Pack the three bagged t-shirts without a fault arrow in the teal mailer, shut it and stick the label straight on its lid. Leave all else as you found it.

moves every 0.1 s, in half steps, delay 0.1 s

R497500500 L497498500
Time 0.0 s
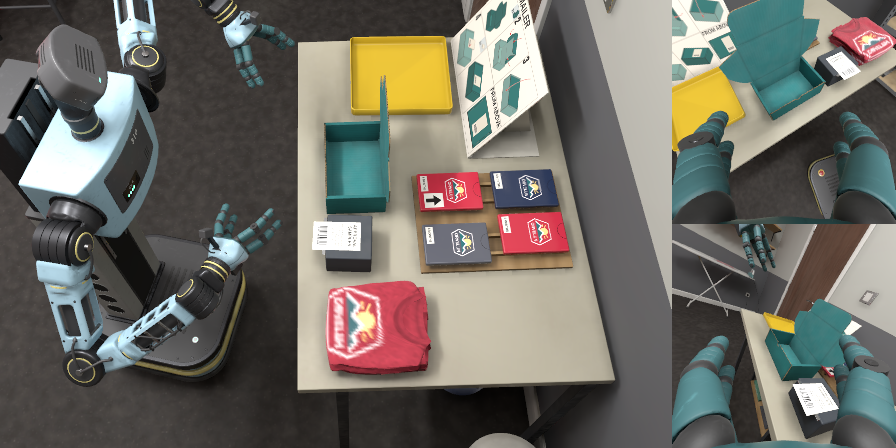C560 R439825443543507590582456464112t519434631i519566631m481566631r481434631e351858374 L448804535560573468448505415112t519566631i519434631m481434631r481566631e360791598

R501502487500506503500 L506490505500506500500
R504504470500512507500 L520478515500516500500
R508508445500522514500 L535482522500528503500
R513510425502532520500 L541498527500536503500
R516512412502538523500 L540530525500544503500
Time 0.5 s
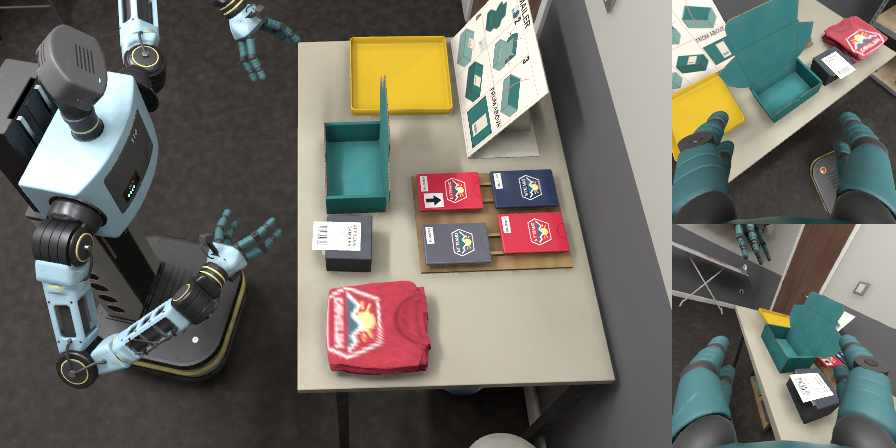C560 R440827436552510585581462455112t519434631i519566631m481566631r481434631e346856372 L453802538554574460437504422112t519566631i519434631m481434631r481566631e365792599

R517514407501542526500 L532560521500546503500
R516516405501542526500 L526584519500548503500
R518514404501542526500 L522598517501548502500
R518514404502542528500 L520604515501548502500
R518514404502542528500 L519608513502548503500
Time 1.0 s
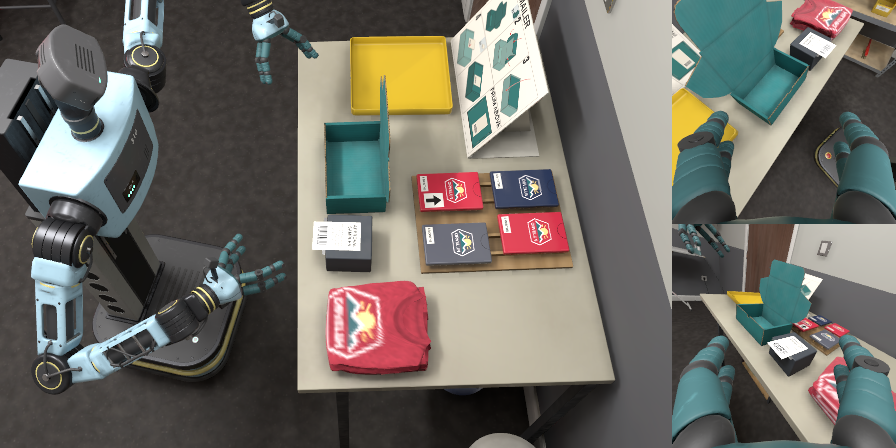C560 R445830416571521567570477432112t519434631i519566631m481566631r481434631e337851367 L459818542536575444415502448112t519566631i519434631m481434631r481566631e370795600

R519514403501544526500 L518600512501544504500
R519514403501544526500 L517586510500538503500
R519514403501544526500 L510562507501526502500
R518514401501542526500
R517514402501542526500
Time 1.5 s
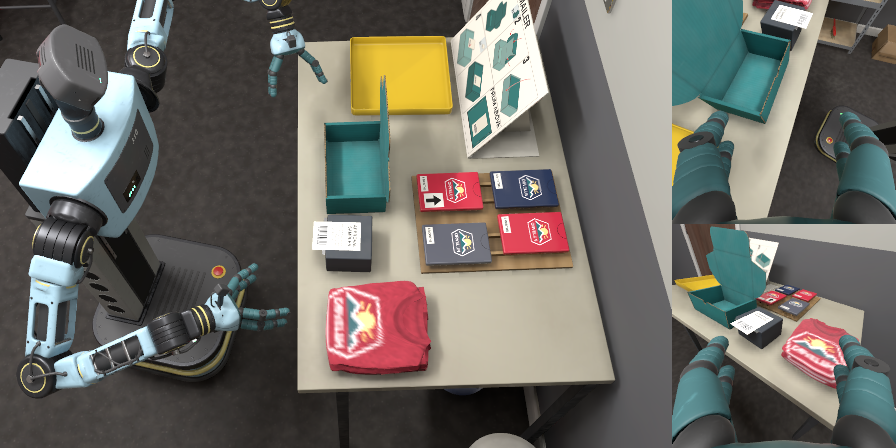C560 R450834396583535544550490414112t519434631i519566631m481566631r481434631e334844363 L462835544519575437404500471112t519566631i519434631m481434631r481566631e378798601

R518514401501544529500 L497502500
R519514403501544529500
R521514402500544527500 L499500498500500500500
R519514403501544526500
R519514403501544526500 L498498501
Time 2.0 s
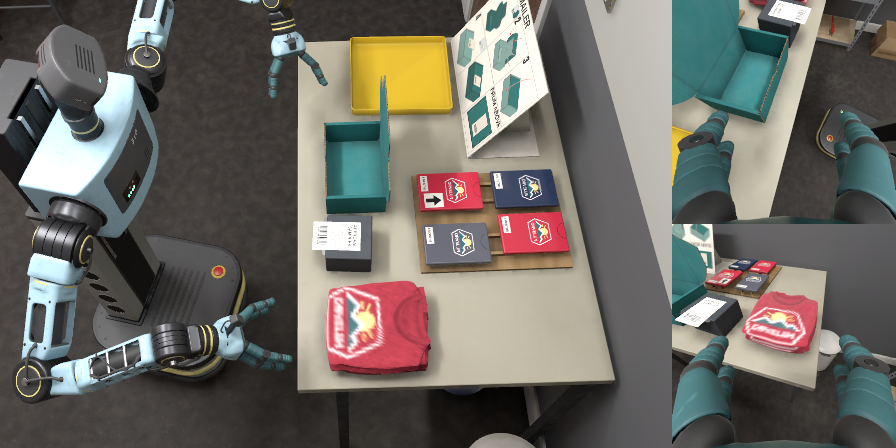C560 R454837375583551520524498403112t519434631i519566631m481566631r481434631e337837357 L462835544519576437404500471112t519566631i519434631m481434631r481566631e378798601

R521512405501544526500
R521514402500544527500
R521514402500544527500
R520514400500544527500
R518512408500540524500
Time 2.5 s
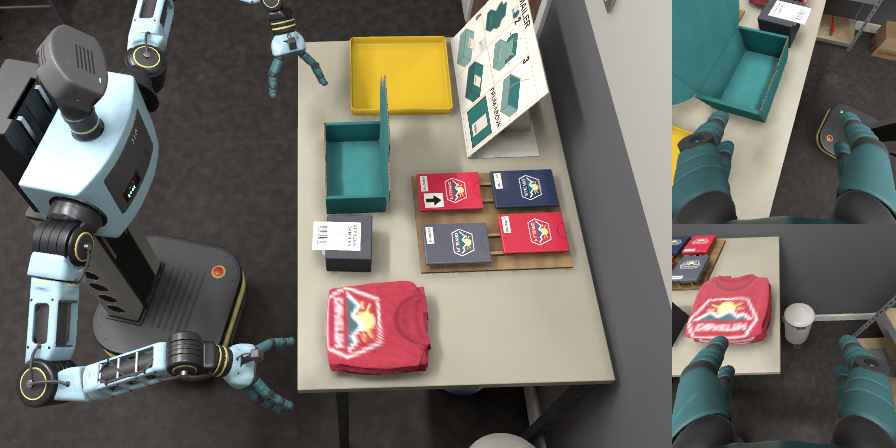C560 R459841355574567496494501400112t519434631i519566631m481566631r481434631e345828353 L462835544519576437404500471112t519566631i519434631m481434631r481566631e378798601

R515510421501534522500
R511506446500524514500
R505502469500514510500
hold
hold
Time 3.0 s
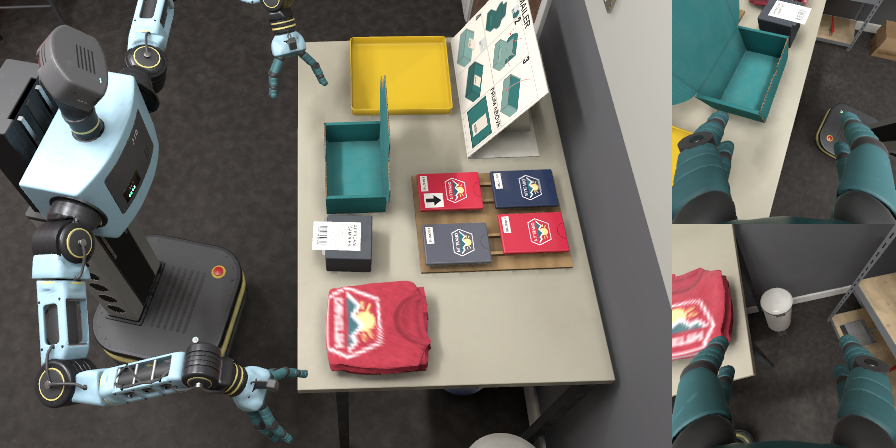C560 R461842344565574485478500402112t519434631i519566631m481566631r481434631e353828353 L462835544519576437404500471112t519566631i519434631m481434631r481566631e378798601

hold
R498500501
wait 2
L497498500
R496498501
hold
L497498500
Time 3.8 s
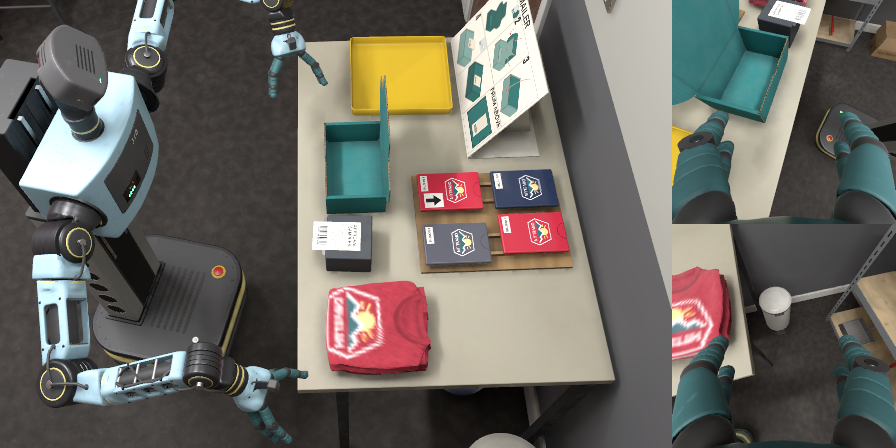C560 R461843344565574485478500403112t519434631i519566631m481566631r481434631e353828353 L462835544519576437404500471112t519566631i519434631m481434631r481566631e378798601

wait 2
R498498501 L498498501
R498490501e499488498 L498490501e503494500
R498474501e499472498 L498474501e503478500
R497456500e500458500 L497456500e503462500
R497438500e503448500 L497440500e503450500
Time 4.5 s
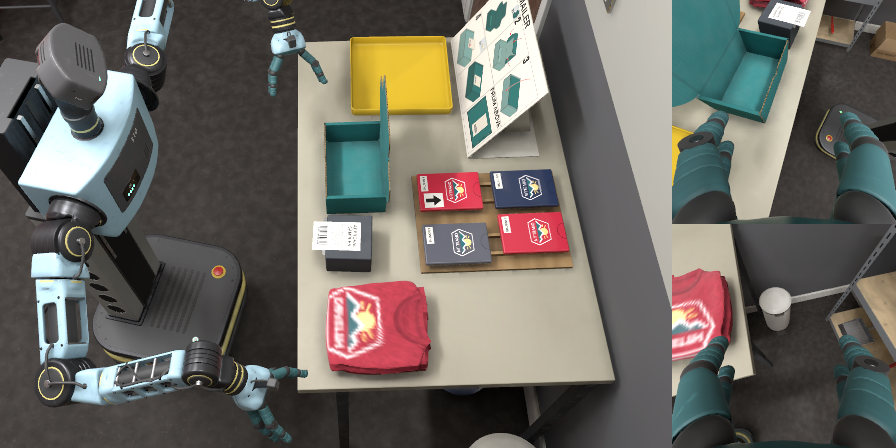C560 R461839344565574485478500403112t519434631i519566631m481566631r481434631e353825353 L462831544519576437404500471112t519566631i519434631m481434631r481566631e378795601

R497434500e503444500 L497434500e503444500
R498434501e503442500 L497434500e503442500
R498438501e503442500 L497436500e503442500
R498438501e502442499 L497438500e502442499
R497446500e500448500 L497446500e502446499
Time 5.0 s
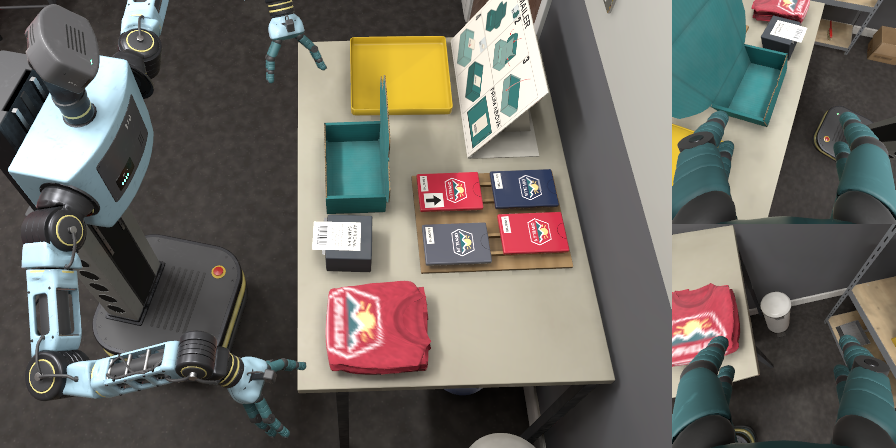C560 R461826344565574485478500403112t519434631i519566631m481566631r481434631e354813353 L461818544519576437404500471112t519566631i519434631m481434631r481566631e378783601

R497450500e500450500 L498450501e502450499
R497456500e498452501 L498456501e502450499
R497468500e497460502 L498470501e500456500
Re498476501
hold
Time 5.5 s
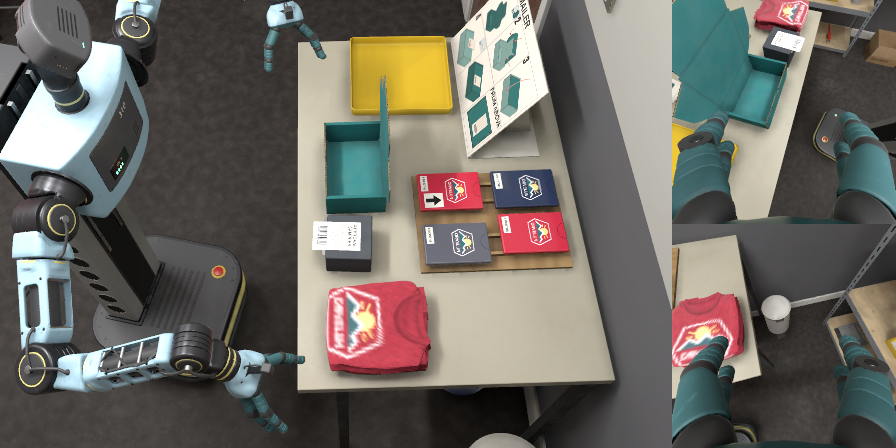C560 R461818344565574485478500403112t519434631i519566631m481566631r481434631e353803353 L462810544519576437404500471112t519566631i519434631m481434631r481566631e378774601

hold
hold
R498498501
B500499502
B501496507
B502492515
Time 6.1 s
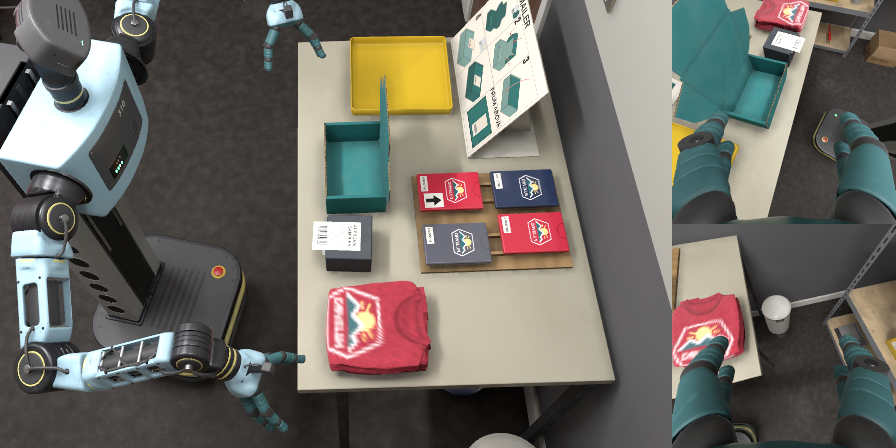C560 R462818344565574485478500402112t519434631i519566631m481566631r481434631e354803352 L461810545519575437405500470112t519566631i519434631m481434631r481566631e377774600

B504488523
B505484530
B506479537
B507476544
B509473551
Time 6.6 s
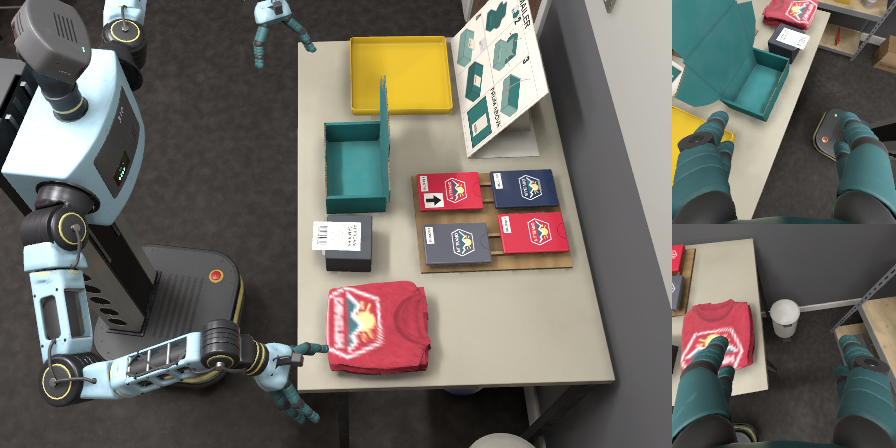C560 R478818350566574493490500400112t519434631i519566631m481566631r481434631e370803345 L453810548527576440409500459112t519566631i519434631m481434631r481566631e363774594

B510470557
B511467562
B512464567
B513461571
B514460575
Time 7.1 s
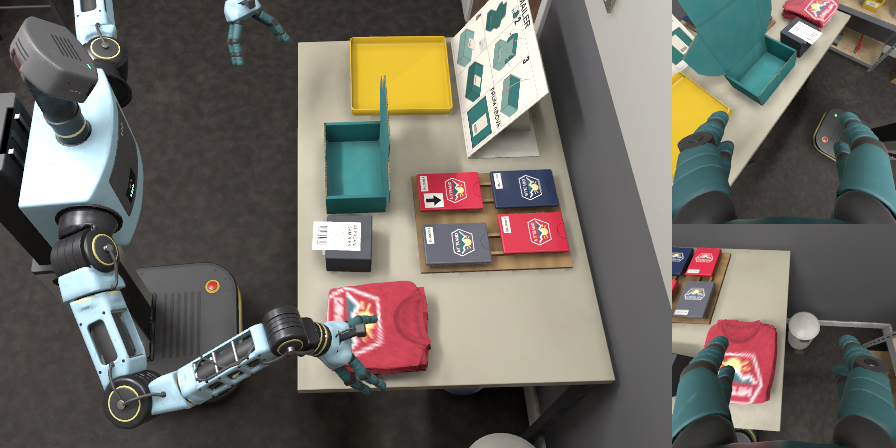C560 R508818366566574509514500401112t519434631i519566631m481566631r481434631e404803336 L437810553540575448421500439112t519566631i519434631m481434631r481566631e338774576

B515458579
B515457582
B515456583
B516455584
B516455585
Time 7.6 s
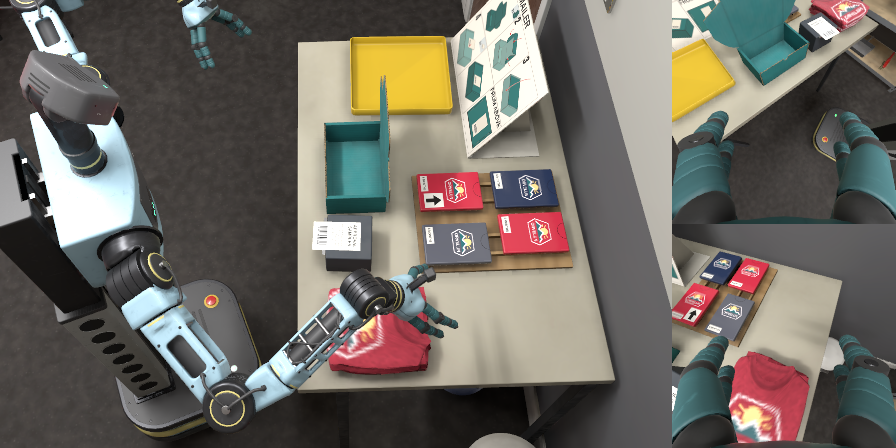C560 R538818396560574529543500410112t519434631i519566631m481566631r481434631e449803337 L414810554554575463443500418112t519566631i519434631m481434631r481566631e314774546

B516455585
B516456584
B515456582
B515457580
B514459577
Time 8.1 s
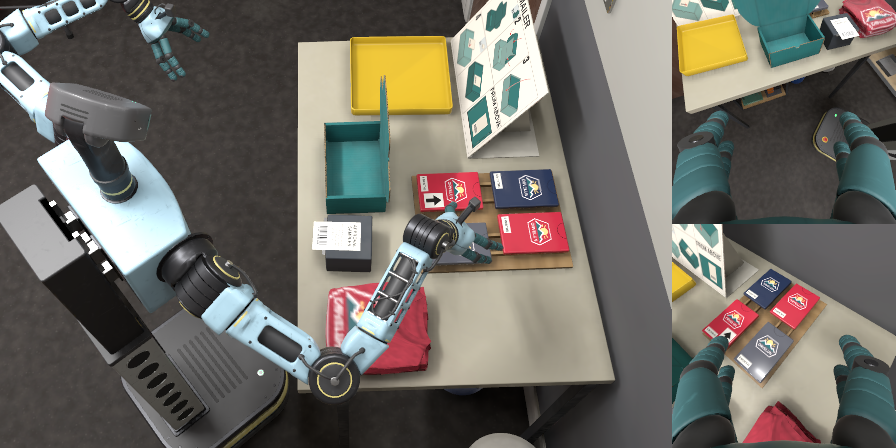C560 R559818436549574546569500427112t519434631i519566631m481566631r481434631e492803351 L393810547563576481471500404112t519566631i519434631m481434631r481566631e300774509

L499498498 B513461573
B512463569
B512466565
B511469559
B509471553
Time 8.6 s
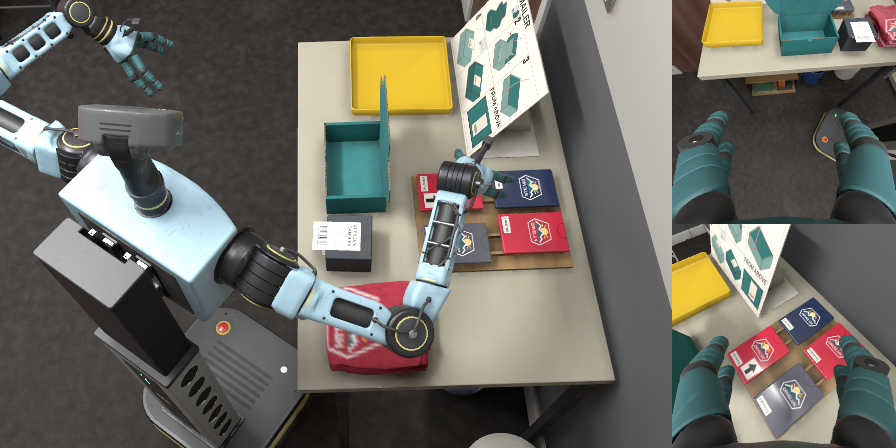C560 R567818471535574557585500447112t519434631i519566631m481566631r481434631e522803372 L378810537565576497496500400112t519566631i519434631m481434631r481566631e297774477

B508474547
B507478540
B505483533
B504486526
B503490519
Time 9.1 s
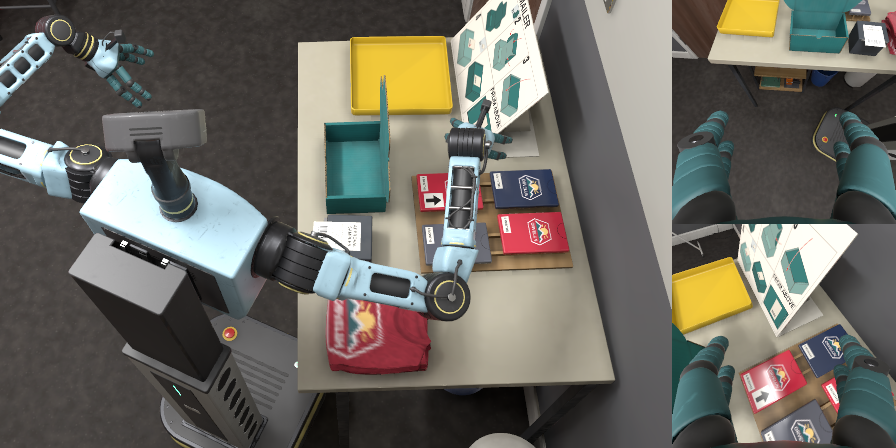C560 R567818491527574561591500459112t519434631i519566631m481566631r481434631e537803387 L371810530565576507510500401112t519566631i519434631m481434631r481566631e298774459

B502494511
hold
hold
R507506495500510500500
R517516490502520499500
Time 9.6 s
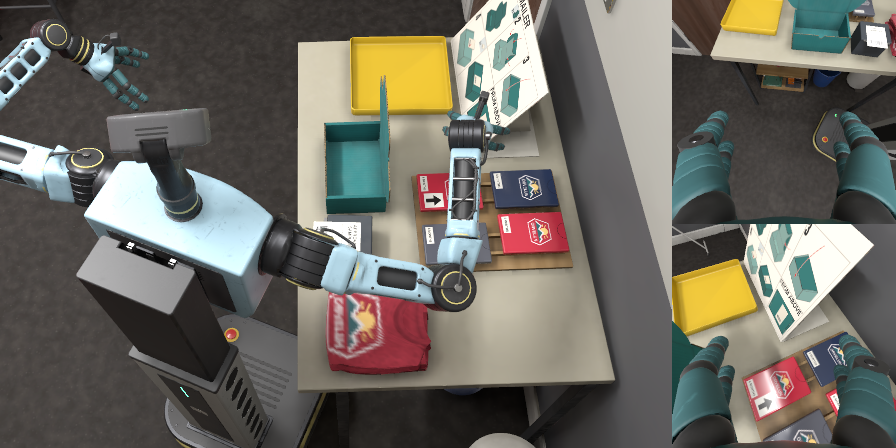C560 R566818494527574561592500460112t519434631i519566631m481566631r481434631e539803389 L369810529565576508512500401112t519566631i519434631m481434631r481566631e299774456

R532530487502532499500
R540536484502542499500
R543542482502548499500
R545542480500550497500
R546542482500550497500
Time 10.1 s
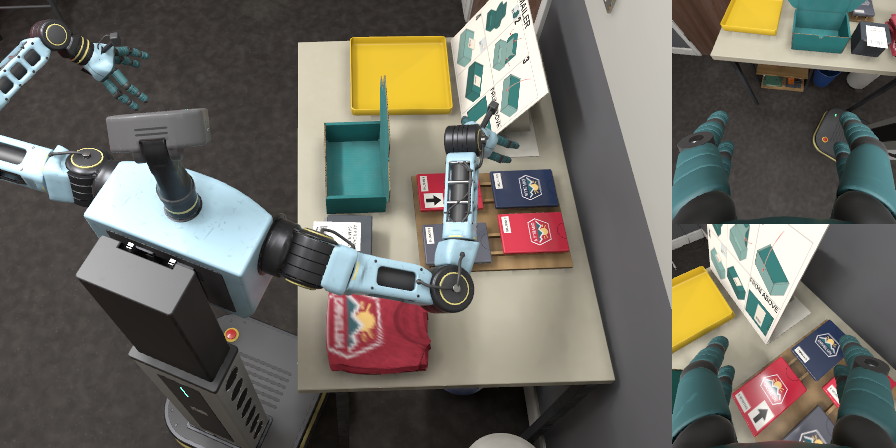C560 R575825491543574552577500436112t519434631i519566631m481566631r481434631e538806390 L369810529565576508512500401112t519566631i519434631m481434631r481566631e299774457

R548542481500550497500
R548542481500550497500
R548544481500550497500
R547546484500550497500
R548548485500550497500
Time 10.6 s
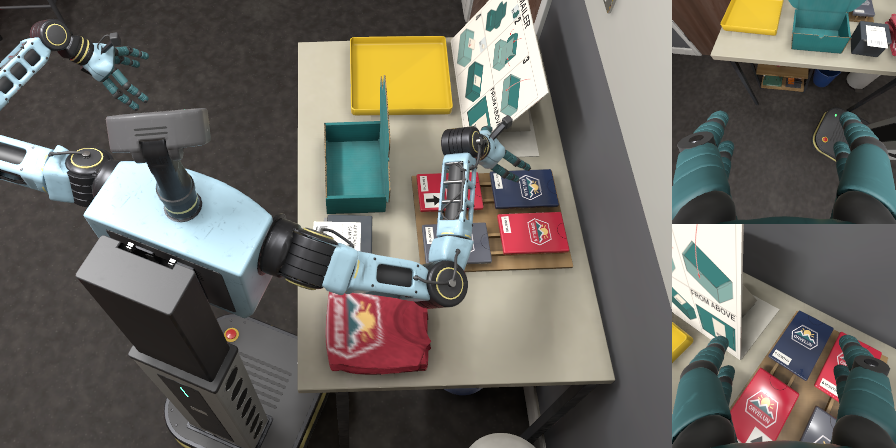C560 R585835487559573534550500413112t519434631i519566631m481566631r481434631e535812396 L369810529565576508512500401112t519566631i519434631m481434631r481566631e299774457

R551552489500552497500
R556558492500552497500
R564572501500550497500
R569582510500546497500
R563584516500538497500
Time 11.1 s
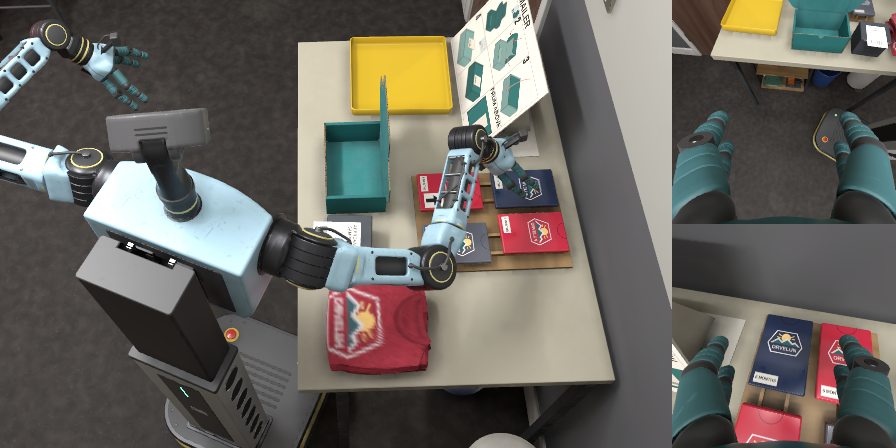C560 R598848486568573511516500401112t519434631i519566631m481566631r481434631e531816410 L369810529565576508512500401112t519566631i519434631m481434631r481566631e299774456

R553574519500530497500
R534548513
hold
hold
hold
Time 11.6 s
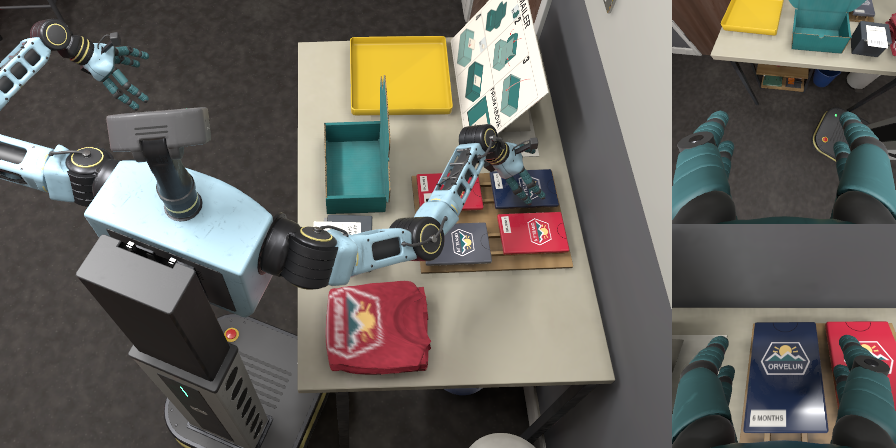C560 R605858489569572502503500400112t519434631i519566631m481566631r481434631e527815422 L369810529565576508512500401112t519566631i519434631m481434631r481566631e299774456

hold
hold
hold
R499500498500502500500
hold
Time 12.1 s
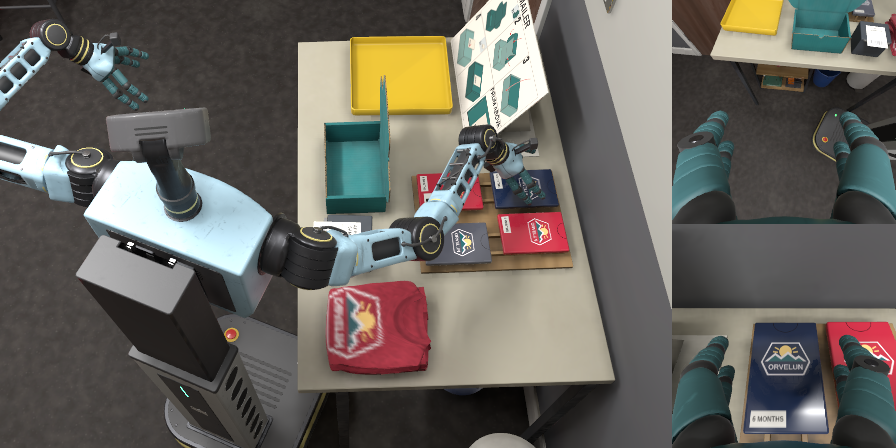C560 R605858489570572502503500400112t519434631i519566631m481566631r481434631e527815422 L369810529565576508512500401112t519566631i519434631m481434631r481566631e299774456

R500498500
hold
hold
hold
hold
R505524494
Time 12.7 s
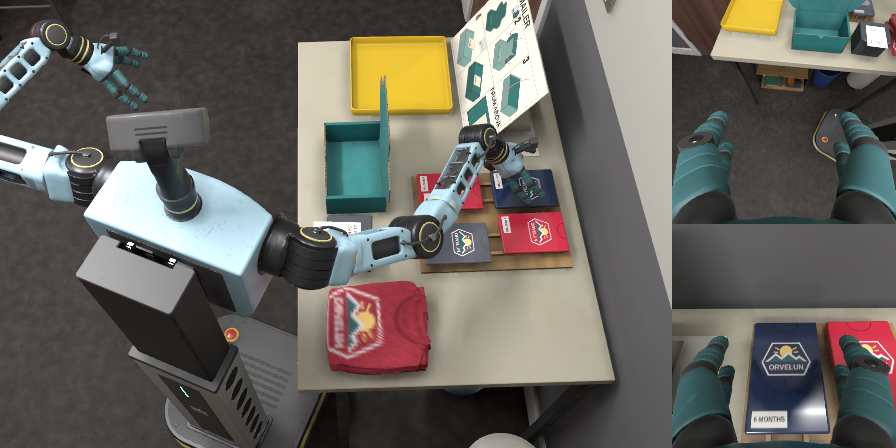C560 R606858489570572502502500400112t519434631i519566631m481566631r481434631e527814423 L369810529565576508512500401112t519566631i519434631m481434631r481566631e299774456

R511548492
R513562494
R511556495
R505538497
hold
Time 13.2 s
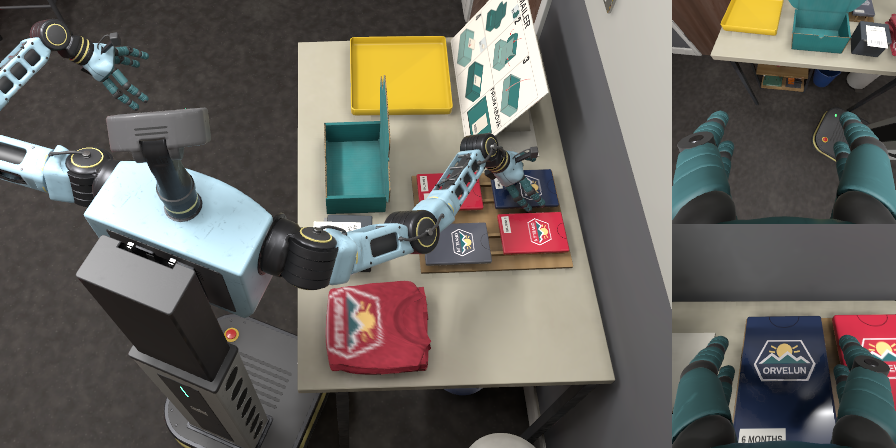C560 R608868488570572501502500400112t519434631i519566631m481566631r481434631e525814427 L369810529565576508512500401112t519566631i519434631m481434631r481566631e299774456

R499506498
Rt500505500i500495500m500495500r500505500
hold
Rt500505500
Rt500504500i500496500m500501500r500499500
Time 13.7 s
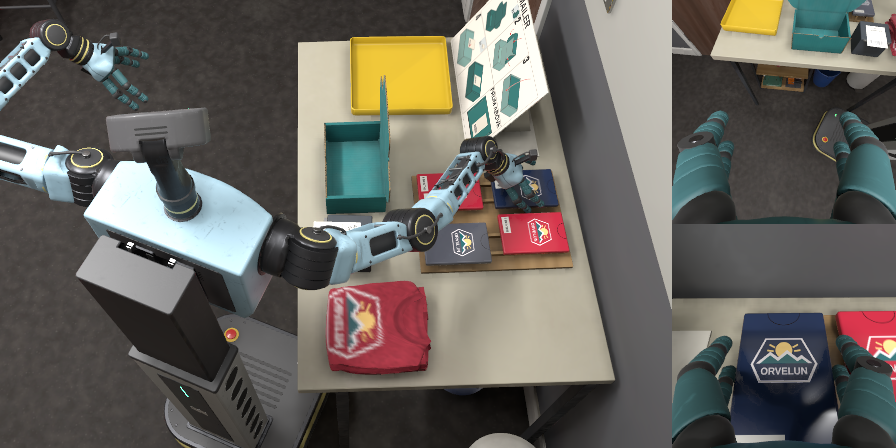C560 R608869488570572502502500400104t519440631i519560631m481564631r481436631e524814427 L369810529565576508512500401112t519566631i519434631m481434631r481566631e299774456

Rt500501500i500499500m500498501r500502501
Rt500508502i500487503m500484504r500516504
Rt500521503i500467503m500463504r500537504
Rt500534501i500447497m500444498r500557498
Rt500532499i500450492m500440495r500561495
Rt500483497i500524496m500496499r500504499
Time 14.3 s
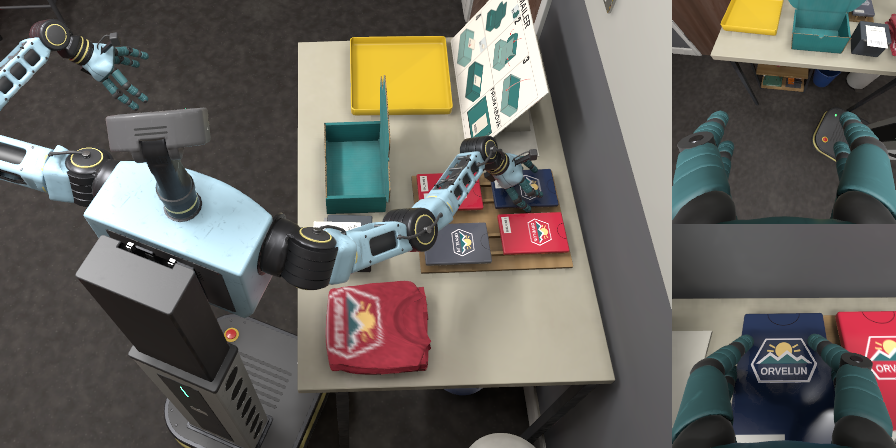C560 R608869488570572502502500400028t519472633i519516632m481560632r481439632e524814427 L369810529565576508512500401112t519566631i519434631m481434631r481566631e299774456

Rm500496499r500505499
Rm500495499
Rm500492501r500508501
hold
Rm500491502r500509502
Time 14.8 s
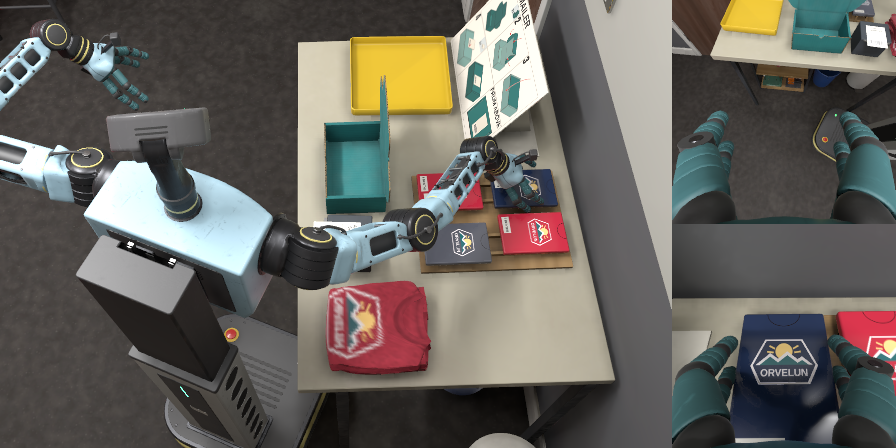C560 R608869488570572502502500400096t519443631i519556631m481562629r481438629e524814427 L369810529565576508512500401112t519566631i519434631m481434631r481566631e299774456

Rm500490502r500510502
Rm500489502r500511502
Rm500488503r500512502
Rm500487503r500513503
Rm500486503
Rm500485503r500514503
R497480495m500484504r500515503
R494446492r500516504e520498469
R481420484500494500500m500483504r500517504
R461414473500486500500m500482504r500518504
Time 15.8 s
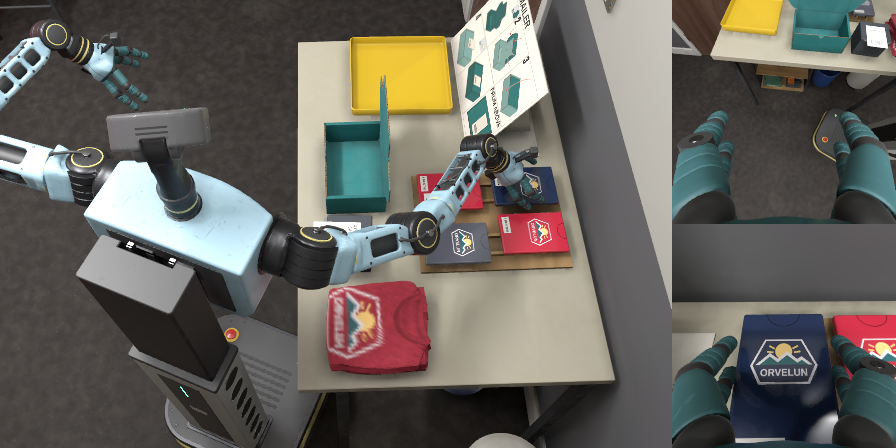C560 R607862488570572502503500400097t519443631i519557631m481561630r481439630e527815422 L369810529565576508512500401112t519566631i519434631m481434631r481566631e299774456

R440422464500478500500m500481504
R425432460500472500500r500519504
R431448465498476501500m500480503r500520504
R454468476498484501500m500479503r500521504
Rm500478503r500522503
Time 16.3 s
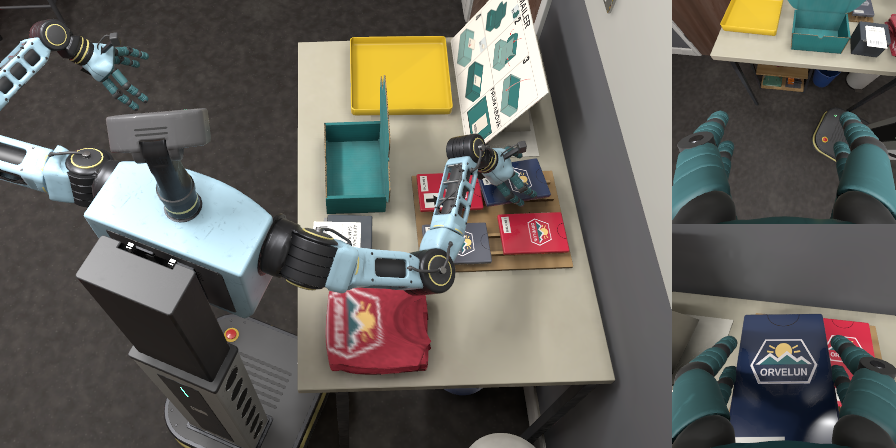C560 R594849481569571513519500402097t519443631i519557631m481561630r481439630e532817402 L369810529565575508512500401112t519566631i519434631m481434631r481566631e299774456

Rm500478503r500523503
Rm500477503r500524503
Rm500476503r500524503
Rr500525503
Rm500475503r500526503
Rm500474503r500527503
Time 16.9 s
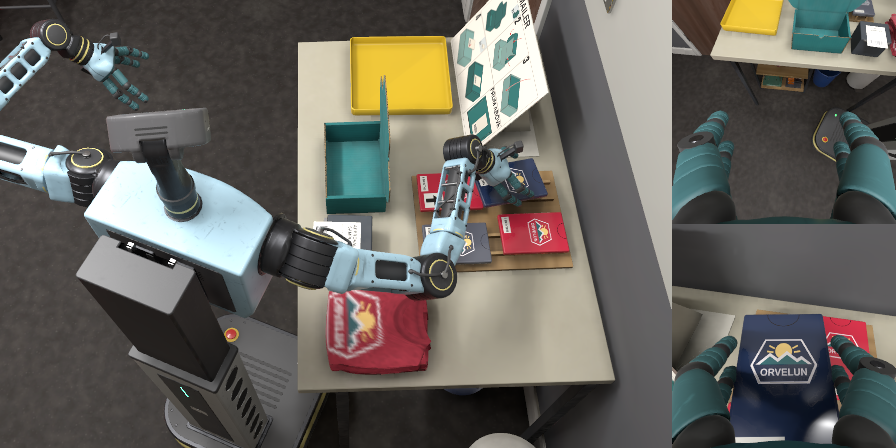C560 R594849481568572513520500402097t519443631i519557631m481561630r481439630e532817401 L369810529565576508512500401112t519566631i519434631m481434631r481566631e299774456

B499499500
Rm500473503r500528503 B497498499
Rm500472502r500529503 B495498498
Rm500471502r500530503 B494497497
B493496497
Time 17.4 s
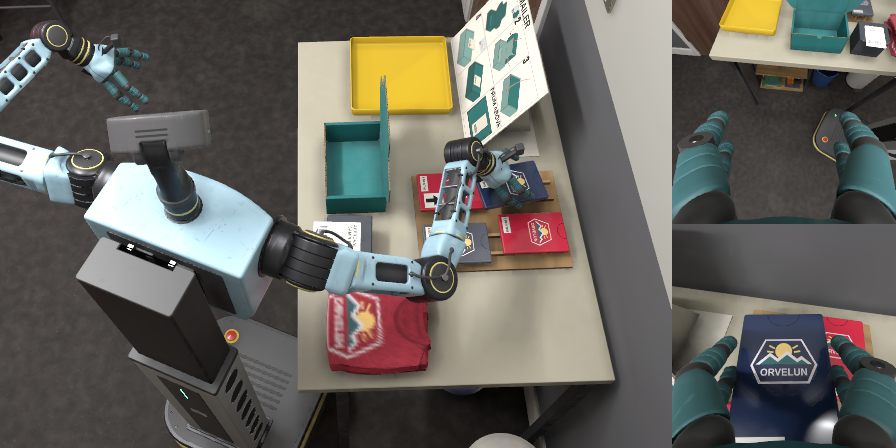C560 R594849478569572513519500402097t519443631i519557631m481560630r481439630e532817399 L370810527565576507512500401112t519566631i519434631m481434631r481566631e299774455

Rm500470502r500531502 B493496496
Rr500532502 B492496495
Rm500469502r500533502 B491496495
Rm500468502r500533502 B491495496
Rm500467502r500533502 B491495495
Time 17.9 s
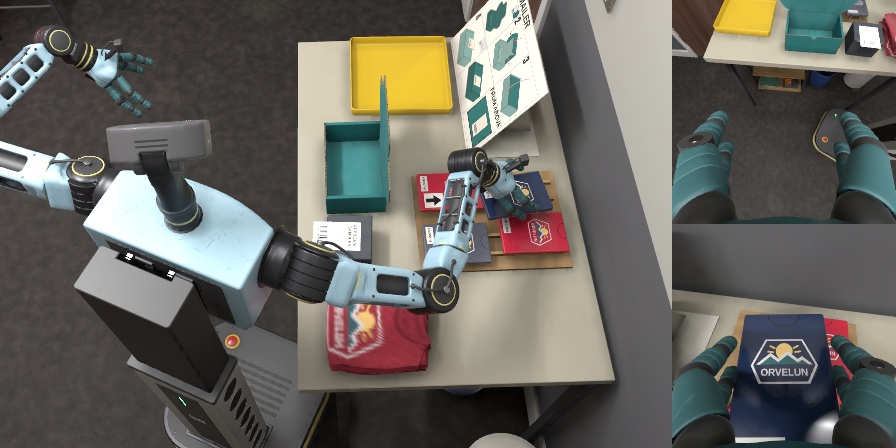C560 R596849470569572512518500402097t519443631i519557631m481561630r481440630e533817392 L373810523565576506510500401112t519566631i519434631m481434631r481566631e301774452

Rm500466502r500534502 B491495495
Rr500535502 B491496496
Rm500465502 B492496496
Rm500464502r500536502 B493497496
Rm500463502 B495497497
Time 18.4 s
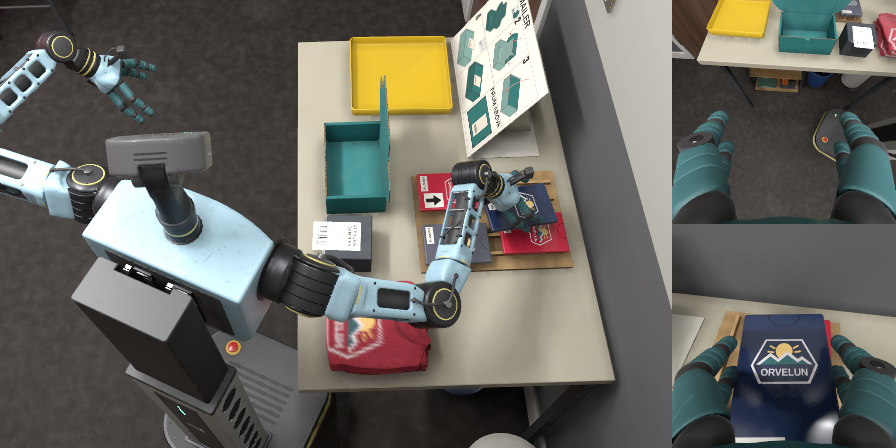C560 R597849462569572511516500401097t519443631i519557631m481561630r481440630e533817385 L375810519565576505508500400112t519566631i519434631m481434631r481566631e302774449

Rr500537501 B496498498
Rm500462502r500538501 B497499499
Rm500461502
Rm500460502r500539501 B499499500
B498499499
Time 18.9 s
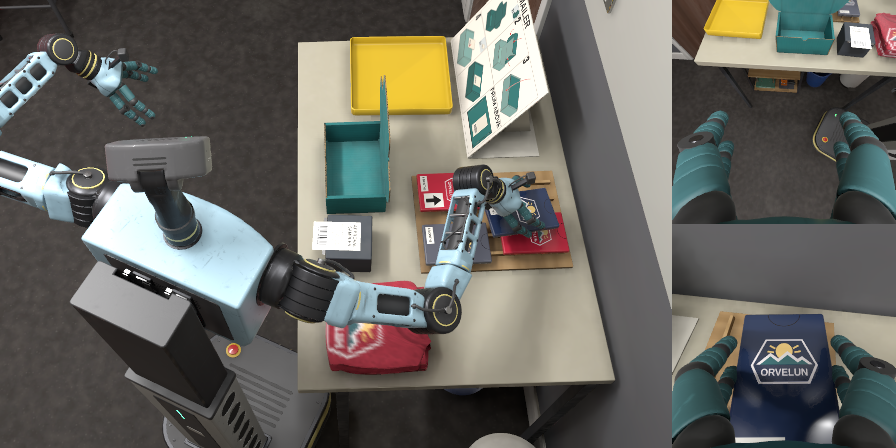C560 R598849460569572511516500401097t519443631i519557631m481561630r481440630e533817383 L375810517565576505508500400112t519566631i519434631m481434631r481566631e302774448

Rm500459501r500540501 B497498498
Rm500458501 B496498497
Rr500541501 B494497497
Rm500457501r500542500 B493496496
Rm500456501 B492496496
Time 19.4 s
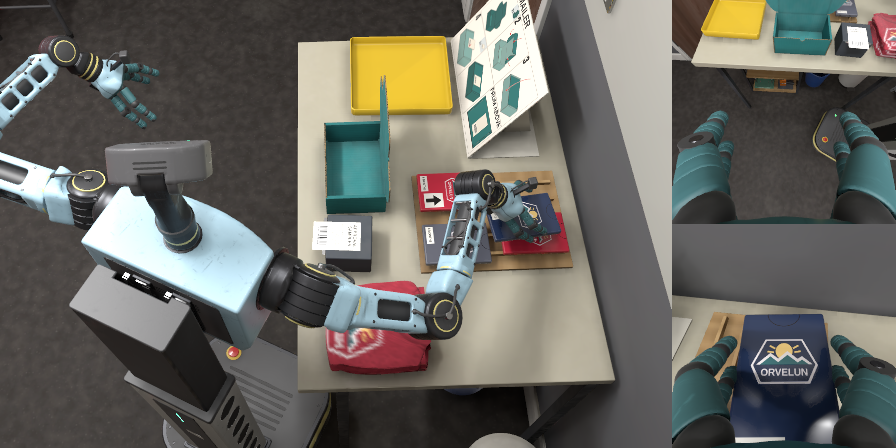C560 R598849455569572510514500401097t519443631i519557631m481561630r481440630e533817379 L377810515565576504507500400112t519566631i519434631m481434631r481566631e303774446

Rr500543500 B491496496
Rm500455500 B491495496
Rm500454500r500544500 B491495495
B491496495
Rm500453500r500545500 B491496495
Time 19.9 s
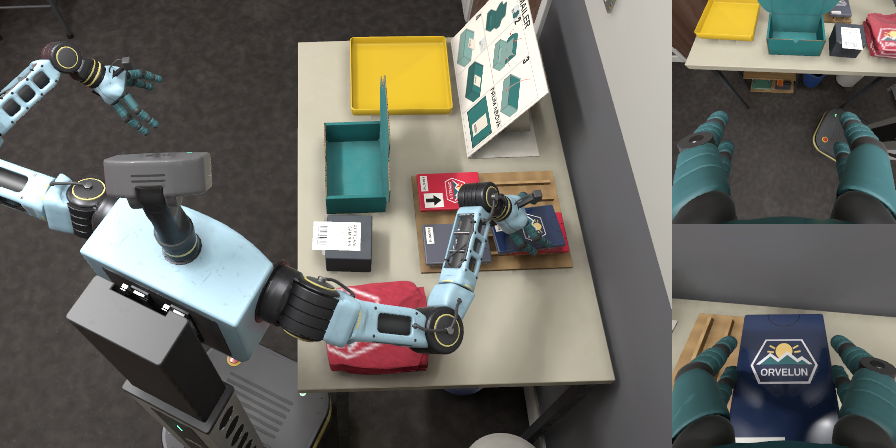C560 R600849447569572509513500401097t519443631i519557631m481560630r481440630e533817371 L379810510565576503505500400112t519566631i519434631m481434631r481566631e304774443

B492496496
Rr500546500 B493496496
B494497497
B495497497
Rr500547499 B496498498
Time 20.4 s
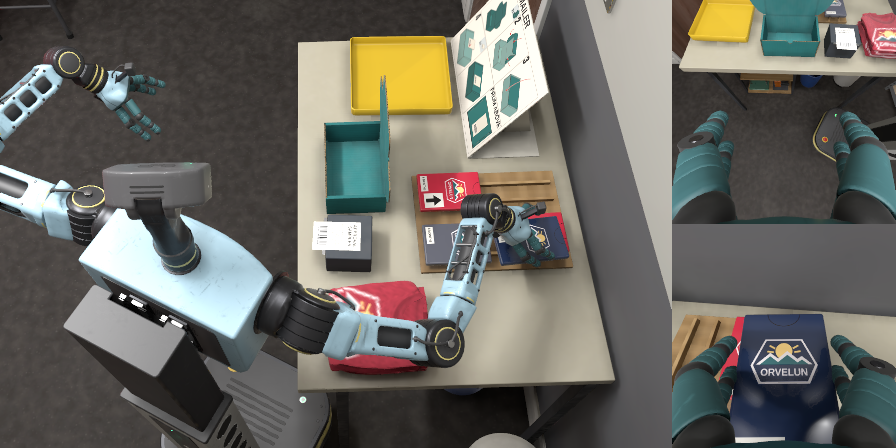C560 R601849440569572508511500401097t519443631i519557631m481560630r481440630e532817366 L381810506565576502504500400112t519566631i519434631m481434631r481566631e305774440

hold
hold
B499500500
hold
hold
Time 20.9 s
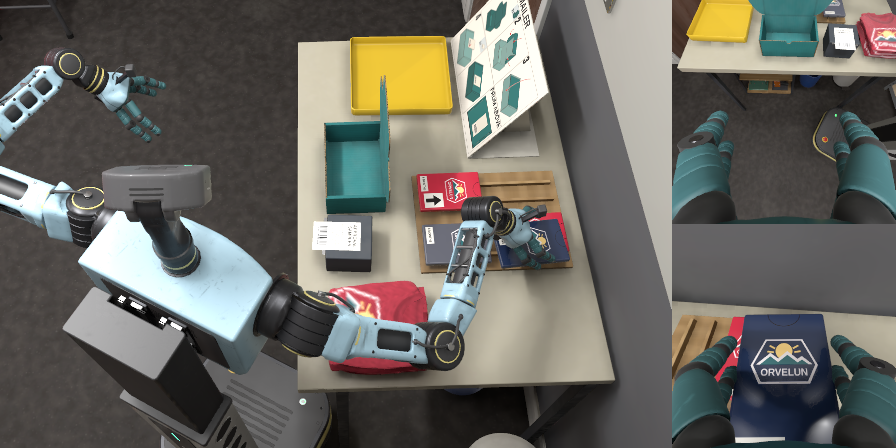C560 R601849439569572508511500401097t519443631i519557631m481560630r481440630e532817365 L381810506565576502504500400112t519566631i519434631m481434631r481566631e305774439

hold
hold
hold
R478498496500490503500
R452498495498480504500
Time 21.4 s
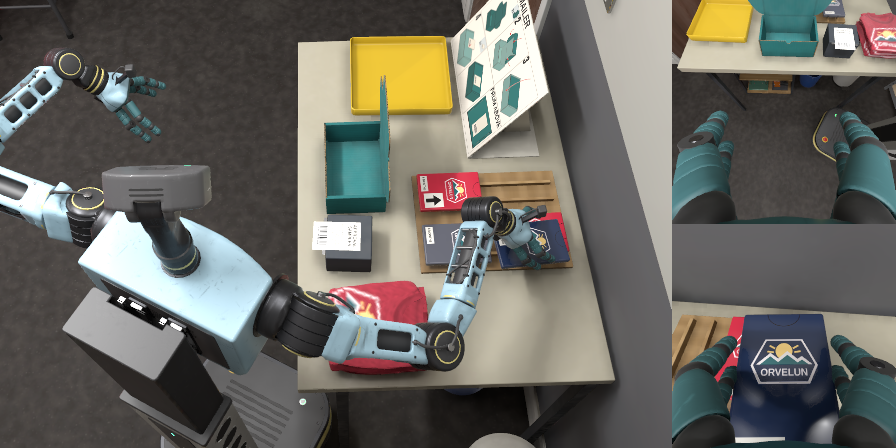C560 R600849439569572508512500401097t519443631i519557631m481560630r481440630e532817364 L381810506565576502504500400112t519566631i519434631m481434631r481566631e305774439

R423500491497468507500
R403500488496460508500
R390500487495454511500e503476422
R384500489495452511500e504466423
R383500490496452512500e505458430
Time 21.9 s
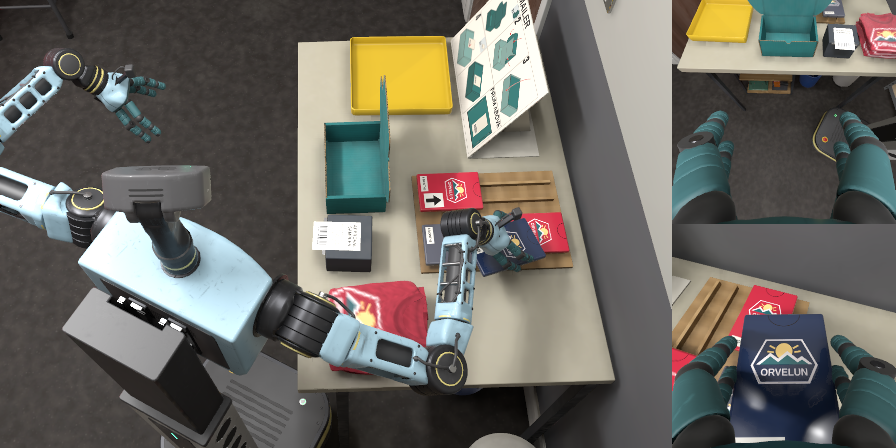C560 R581849438561575524539498408097t519443631i519557631m481560630r481440630e533814349 L381810506566576502504500400112t519566631i519434631m481434631r481566631e305774439

R378502491495452513500e504456440
R371502494494454512500e502462452
R364502498497460510500e500476468
R358500507497472507500e496504491
R356502514501482504500
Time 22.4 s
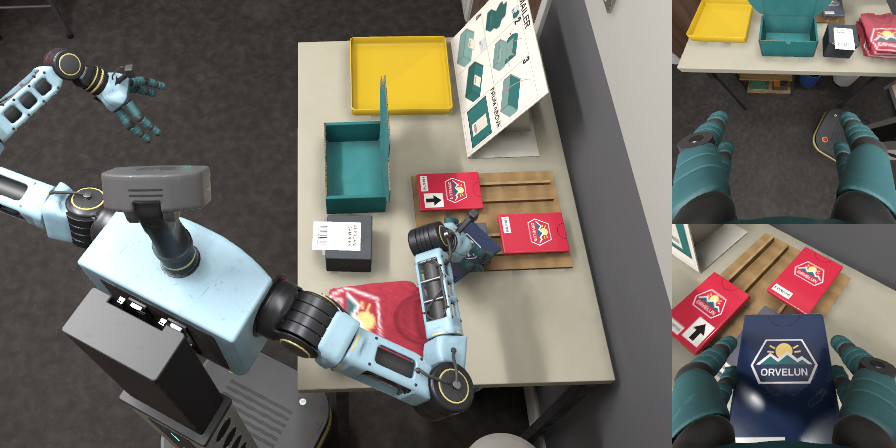C560 R554850437547579539564499423097t519443631i519557631m481560630r481440630e533808340 L381810506565576502504500400112t519566631i519434631m481434631r481566631e305774439

R356500521
R357500523503496500500
R356498526
R356498526503500498500
R358498527503500498500
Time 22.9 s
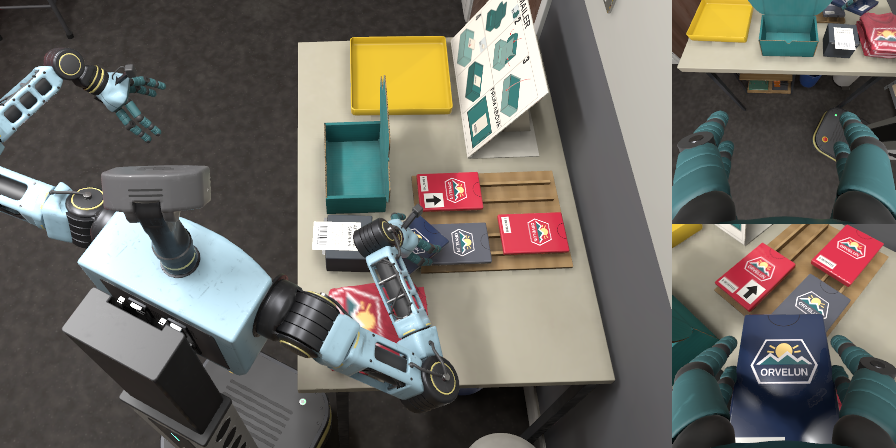C560 R525850442546579541567500426097t519443631i519557631m481560630r481440630e526823350 L381810506565576502504500400112t519566631i519434631m481434631r481566631e305774439

R359498529503498498500e415596585
R364498540503490498500e393596581
R373498556505480497500e380586573
R394498572505470497500e403558564
R420496584506460498500e442528556
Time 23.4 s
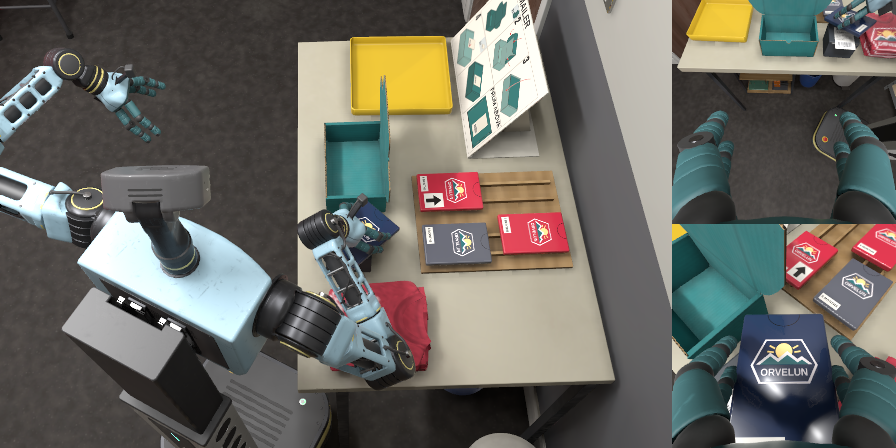C560 R497850452544577547573500432097t519443631i519557631m481560630r481440630e507841366 L381810506565576502504500400112t519566631i519434631m481434631r481566631e305774439

R442496590506454498500
R454498591506450498500
R462496591507448500500
R463496590507448500500
R464496591507448500500
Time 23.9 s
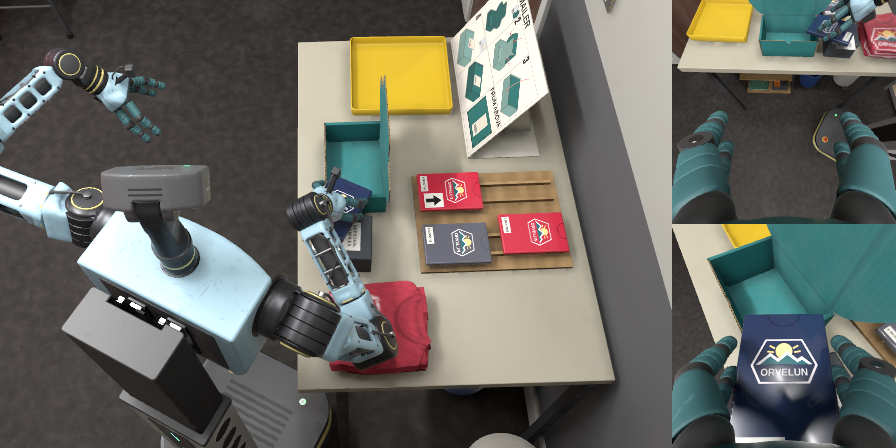C560 R486849472527575561592500460097t519443631i519557631m481560630r481440630e504841377 L381810506565576502504500400112t519566631i519434631m481434631r481566631e305774439

R471498594507450500500e516478550
R486500601507450500500e521470554
R510502608506452501500
R546506607506460501500
R576508600504470502500
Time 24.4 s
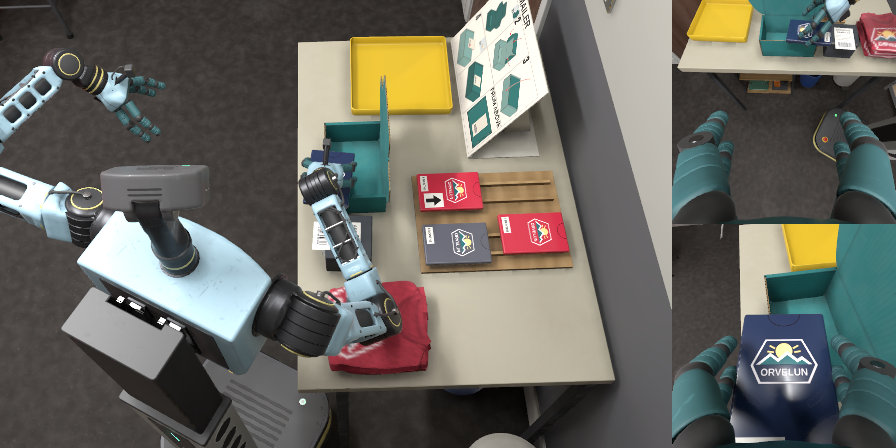C560 R483850494505573568600499493097t519443631i519557631m481560630r481440630e507835389 L381810506565576502504500400112t519566631i519434631m481434631r481566631e305774439

R588508582504480502500
R582506564503486500500
R558502537
hold
R515498504
